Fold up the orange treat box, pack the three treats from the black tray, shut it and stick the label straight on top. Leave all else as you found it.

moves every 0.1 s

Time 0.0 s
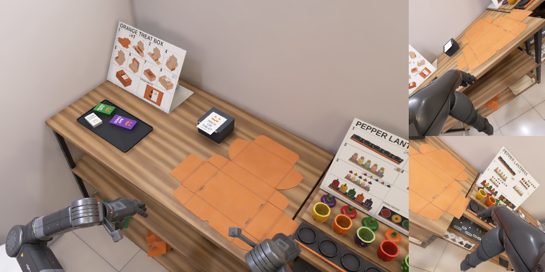C547 R550751355500600500566500575096t515488623i521606624m504606625r487607622l472604602e575727273 L442762387500600500434500425096t515512623i521394624m504394625r487393622l472396602e364761374

R500499499 L500499499
R500497498 L500497498
R500492498e498492498 L500492498e498493498
R499485497501500500500e496484495 L499486498501500500500e497485496
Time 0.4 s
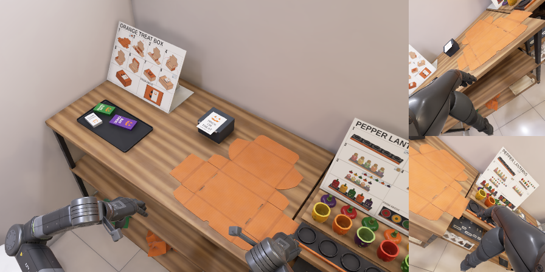C547 R550749355500600500566500575096t515488623i521606624m504606625r487607622l472604602e575726273 L442760387500600500434500425096t515512623i521394624m504394625r487393622l472396602e364760374

R499479497e494477494 L499480498e495479495
R499478497e493474494 L499477498e493473494
R500473499500500499500e492470494 L500473498500500499500e492466494
R500471499e492471496 L500471498e491463495
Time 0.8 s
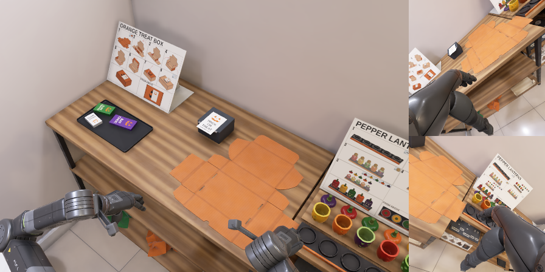C547 R549739355501600500566499575096t515488623i521606624m504606625r487607622l472604602e572714270 L442750386501600500434501425096t515512623i521394624m504394625r487393622l472396602e361748371

R500474499e493473496 L501473499e493465496
R501477499e494476495 L501476499501500500500e494470496
R501481499e495478496 L500480499e495475495
R500480499e495478496 L500480499e495474495
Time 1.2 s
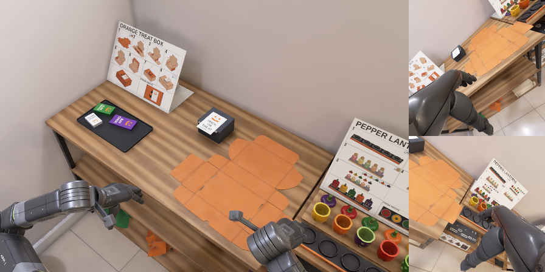C547 R550729355501600500566499575096t515488623i521606624m504606625r487607622l472604602e569704269 L442740387501600501434501425096t515512623i521394624m504394625r487393622l472396602e358734369

R500479499e495478496 L500479499e495473496
R500482498e496481497 L501481498e496476496
R500482498e496480497 L501481498e496475496
R500480499e495478497 L501480499500500500500e496473496
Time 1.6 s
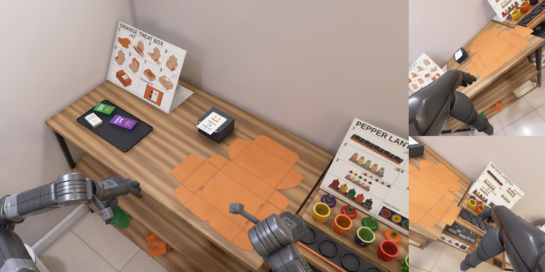C547 R550721355501600500566499575096t515488623i521606624m504606625r487607622l472604602e567695267 L442732387501600501434501425096t515512623i521394624m504394625r487393622l472396602e356722368

R500479499e495477497 L500479499e495471496
R501482499e496480498 L501481499e496475497
R501483499e497482498 L501482499e497477497
R501480499e497480498 L501479499500500500500e497473497
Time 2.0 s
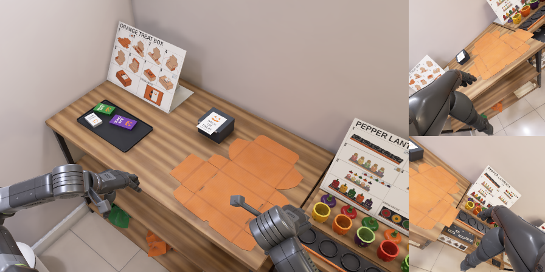C547 R550713355501600500566499575096t515488623i521606624m504606625r487607622l472604602e566686266 L442724387500600500434501425096t515512623i521394624m504394625r487393622l472396602e354711366

R501478499e496477498 L501478499e497471497
R501481499500500501500e497478498 L501479499e499477499
R501483499e497481499 L501481499e501483500
R500484499e498483499 L501483499e501486500
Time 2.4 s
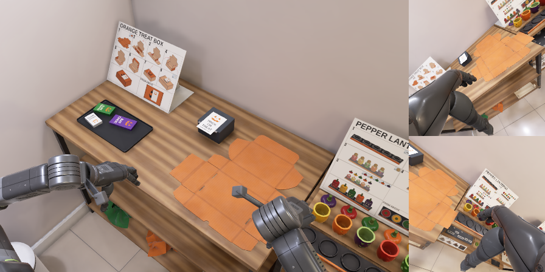C547 R550705355500600500566500575096t515488623i521606624m504606625r487607622l472604602e564677265 L442716387500600500434500425096t515512623i521394624m504394625r487393622l472396602e354700366

R500483499e498482499 L501483499e501485500
R501482499e498481499 L501482499e501484500
R501485499e498482500 L501484499500500500500e500482499
R501489499e499485500 L501488499e496479497
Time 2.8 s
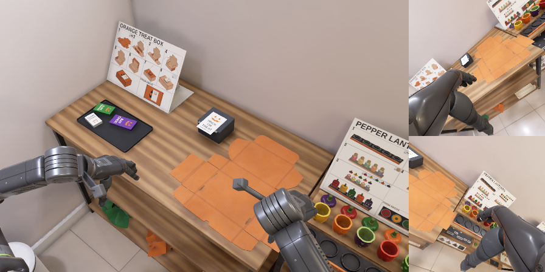C547 R550699355500600500566500575096t515488623i521606624m504606625r487607622l472604602e563669265 L442709387500600500434500425096t515512623i521394624m504394625r487393622l472396602e354694365

R500494499e500491500 Le496485497
R500498498
L500498498500500500500
L500497499
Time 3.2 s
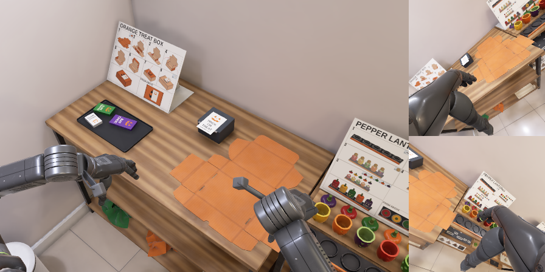C547 R550699355500600500566500575096t515488623i521606624m504606625r487607622l472604602e563667264 L442709387500600500434500425096t515512623i521394624m504394625r487393622l472396602e353690365

hold
hold
B502504501
B508514503
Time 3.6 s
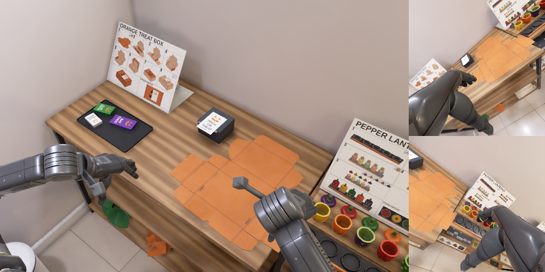C547 R550698356500600501566500575096t515488623i521606624m504606625r487607622l472604602e563667265 L442708387500600500434500425096t515512623i521394624m504394625r487393622l472396602e353690365

B515526505
B520537508
B525546510
B528551510
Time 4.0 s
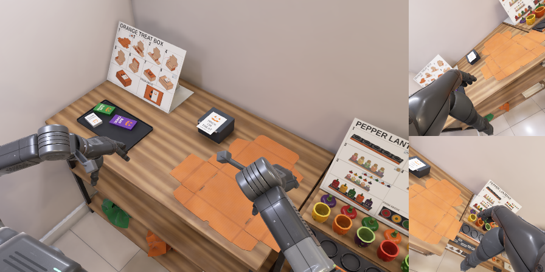C547 R540698377500600500564500577096t515488623i521606624m504606625r487607622l472604602e557667284 L432709406500600500436500423096t515512623i521394624m504394625r487393622l472396602e345690379

B528552510
B527550510
B525545510
B520537508
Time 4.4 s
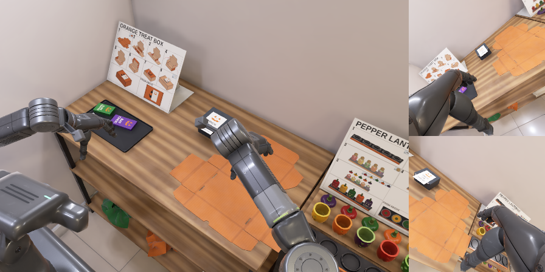C547 R528699403500600500562500579096t515488623i521606624m504606625r487607622l472604602e548667310 L419709429500600500438500421096t515512623i521394624m504394625r487393622l472396602e333690399

L502498496 B514526505
B508514503
hold
hold
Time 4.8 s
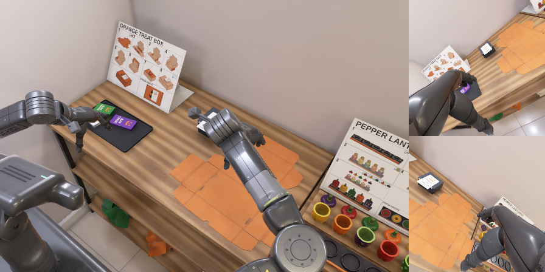C547 R526698409500600500561500579096t515488623i521606624m504606625r487607622l472604602e546667318 L416709433500600500439500421096t515512623i521394624m504394625r487393622l472396602e329691406

hold
hold
hold
hold
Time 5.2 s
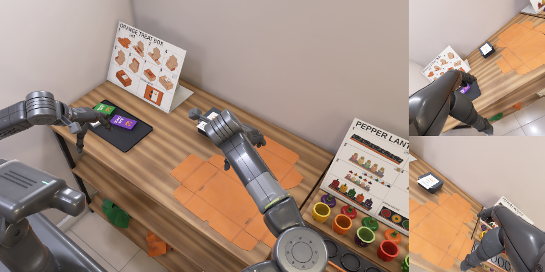C547 R525698409500600500561500579096t515488623i521606624m504606625r487607622l472604602e545667319 L416709434500600500439500421096t515512623i521394624m504394625r487393622l472396602e329690405

hold
hold
hold
R499499498
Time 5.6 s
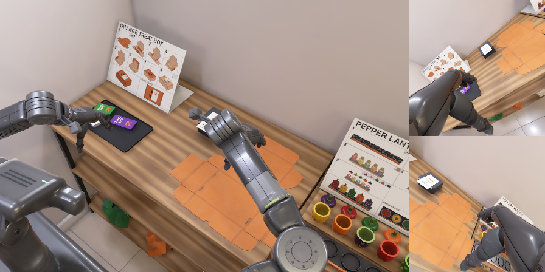C547 R526698409500600500561500579096t515488623i521606624m504606625r487607622l472604602e545667319 L416709433500600500439500421096t515512623i521394624m504394625r487393622l472396602e329690405

R496501500501500502500 L500499499
R492503503502500506500
R487504504503500511500
R481505505504500515500e501507501
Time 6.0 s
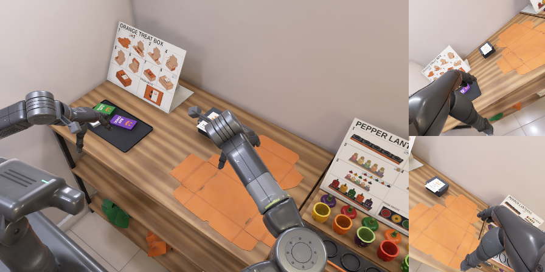C547 R521700411489599503561504579096t515488623i521606624m504606625r487607622l472604602e545669319 L416709434500600500439500421096t515512623i521394624m504394625r487393622l472396602e328690405

R476506507504501520500e501508501
R470504508505502525500e502512500
R466501509506503530500e502515501
R462497510506504535500e503519499
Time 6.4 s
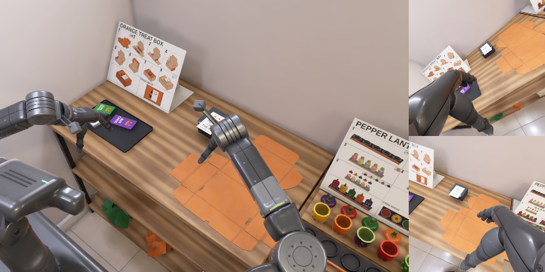C547 R506701415452587511558522578096t515488623i521606624m504606625r487607622l472604602e546674320 L416709433500600500439500421096t515512623i521394624m504394625r487393622l472396602e328690405

R461490510506506540500e503520499
R462483510505508544500e502522500
R467474510503510549500e502525498
R475466511501512554500e502526497
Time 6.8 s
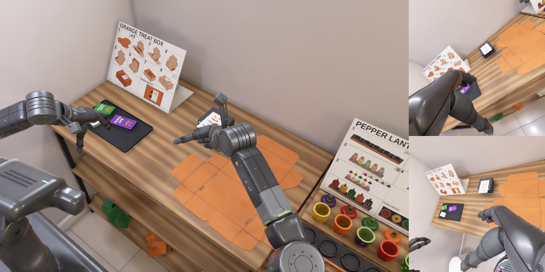C547 R488691421410537524542554573096t515488623i521606624m504606625r487607622l472604602e547683319 L416709434500600500439500421096t515512623i521394624m504394625r487393622l472396602e329690405

R487458512499514558500e501526497
R502455513496515561500e500530496
R519453513494515566500e499532494
R537458514492515569500e498533493
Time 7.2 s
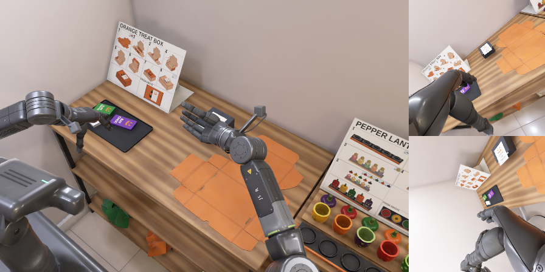C547 R492669428422456545494577563096t515488623i521606624m504606625r487607622l472604602e547695317 L416709433500600500439500421096t515512623i521394624m504394625r487393622l472396602e328690405

R549467514489514570500e496531495
R552478515485509572500e493530500
R547488517484504573500e489528506
R543502519483500574500
